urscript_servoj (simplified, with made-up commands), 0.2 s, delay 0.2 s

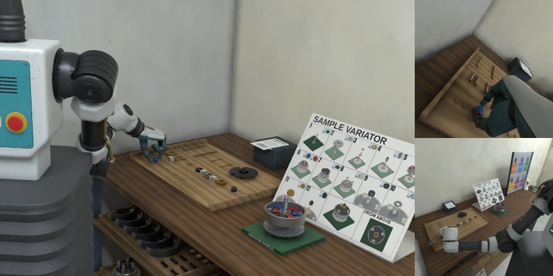R joints 29 -9 65 -50 -68 63, 601 -257 30, 12 -16 -98, 61 -77 20, 9, tips 15 30 124, 15 64 126, 6 43 74, -10 40 66, -21 39 60. Torso joints 398. Base. Camera -1321 -487 761, 95 3 -32, 4 -100 4
servoj([0.5141, -0.1541, 1.1350, -0.8686, -1.1853, 1.0933])
rq_move(231)
set_thumb([0.015, 0.030, 0.124])
set_index([0.015, 0.064, 0.126])
set_middle([0.006, 0.043, 0.074])
set_ring([-0.010, 0.040, 0.066])
set_little([-0.021, 0.039, 0.060])
set_torso([0.398])
set_base([0.000, 0.000, 0.0000])

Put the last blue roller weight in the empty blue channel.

servoj([0.5137, -0.1539, 1.1288, -0.8705, -1.1801, 1.1000])
rq_move(253)
set_thumb([0.015, 0.035, 0.124])
set_index([0.016, 0.056, 0.126])
set_middle([0.006, 0.044, 0.074])
set_base([0.000, 0.000, 0.0001])
